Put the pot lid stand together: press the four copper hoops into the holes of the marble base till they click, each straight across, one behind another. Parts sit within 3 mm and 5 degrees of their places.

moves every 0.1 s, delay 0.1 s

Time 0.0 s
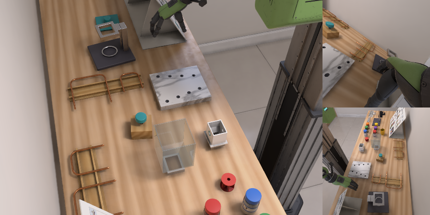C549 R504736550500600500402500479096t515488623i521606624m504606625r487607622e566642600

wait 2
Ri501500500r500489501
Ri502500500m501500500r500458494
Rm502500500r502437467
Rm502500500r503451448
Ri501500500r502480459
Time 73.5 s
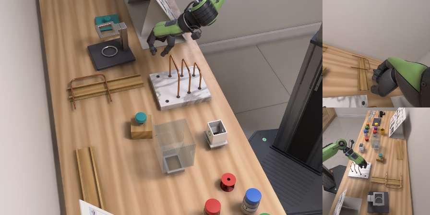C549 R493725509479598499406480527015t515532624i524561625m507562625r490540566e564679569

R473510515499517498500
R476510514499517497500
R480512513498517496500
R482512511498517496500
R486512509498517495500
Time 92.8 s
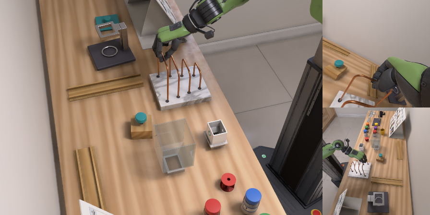C549 R498723499477597492403476493000t515542624i523552625m506552625r490541561e582689560

R500501499
R500501499500499500500
R500501500
hold
R501501500
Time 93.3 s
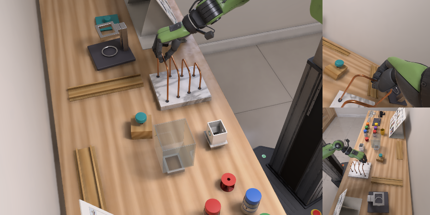C549 R498724499477597492403476492000t515542624i523552625m506552625r490541561e583689560

R501502499
R500503499
R500504500
R500504500501500499500
R500505500
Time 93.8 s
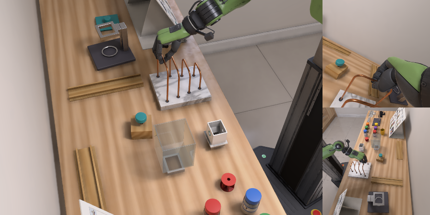C549 R498725499477597492403477492000t515542624i523552625m506552625r490541561e583690560

R500505500
R500505500
R500505499500500499500
R500503499
hold
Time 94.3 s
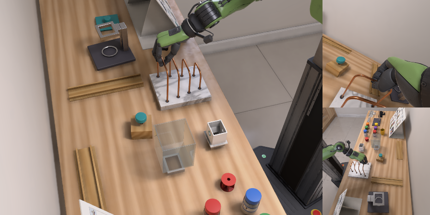C549 R498728499479597493403478492000t515542624i523552625m506552625r490541561e584691558

R500500500
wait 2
R499504496
R498508492500500499500
R497510490500500498500
R498511491501500497500
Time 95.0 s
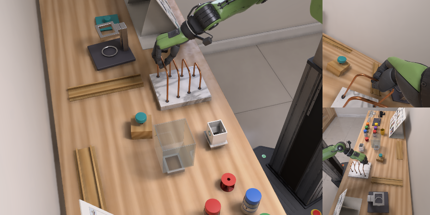C549 R498730497480598493403479492000t515542624i523552625m506552625r490541561e584694555

R499511494
R499511498501500498500
R499511500501500498500
R499516500
R499516500500501498500
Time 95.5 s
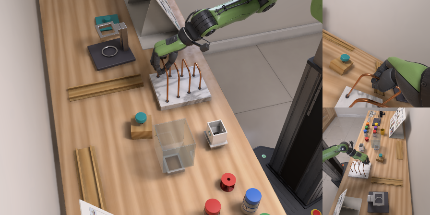C549 R497734494483598494402482491000t515542624i523552625m506552625r490542558e585697549

hold
R501508501
R502501501499501500500
R502496502
R502491504498501502500
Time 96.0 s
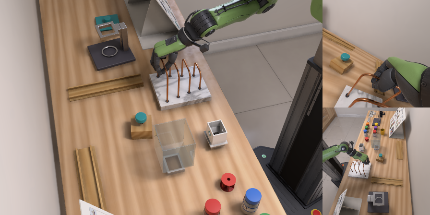C549 R497734494483598495402483491000t515542624i523552625m506552625r490542559e585698548

R502487507498501503500
R502486509499500503500
R502489508499500503500
R501491505
R501493503
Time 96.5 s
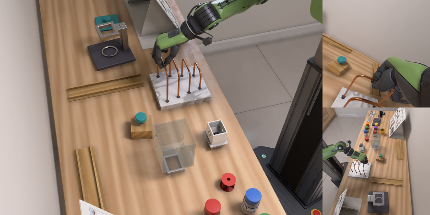C549 R498729498479598493403479492000t515542624i523552625m506552625r490541561e584693556

R501494501500500501500
hold
R501495500m500497499
hold
hold
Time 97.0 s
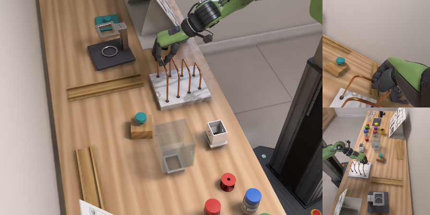C549 R498727499478597493403478492000t516540625i523552625m506553626r490541561e584691559

hold
Rt500503499i500499500m500498499
Rt500501500i500501500m500501500
Rt500499500i500501500m500502500
R501498500t500498500i500503500m500503500
Rt500497499i500504499m500503499
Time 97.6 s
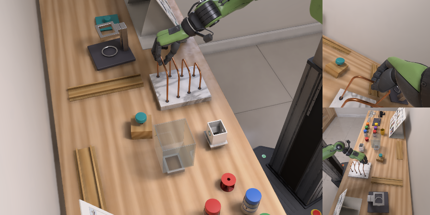C549 R498727499478597493403477492003t515538625i524554626m507556627r490541561e583691559

Rt500493499i500508500m500507499r500500501
Rt500486499i500515500m499515498r500499503
Rt500480500i500520501m499520499r500499504
Rt500484500i500516500
Rr500500502
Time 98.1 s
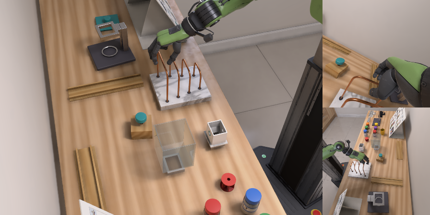C549 R498727499478597493403477492039t515520625i524574626m506575625r490540564e583691559

hold
Rr500500501
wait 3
R500501499
R500502499
R500502500
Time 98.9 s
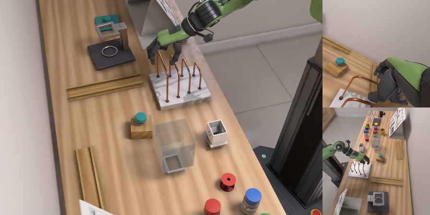C549 R498727499478597493403477492050t515514624i524579625m506579625r490540566e583691559

R500502500
hold
R500499499
R501496500
R503489501500500501500
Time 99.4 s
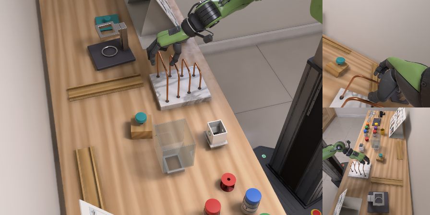C549 R498727499478597493403478492050t515514624i524579625m506579625r490540566e584691558

R504482502500500502500
R506474502500500503500
R510468501499501503500
R513466501499501503500
R514469500
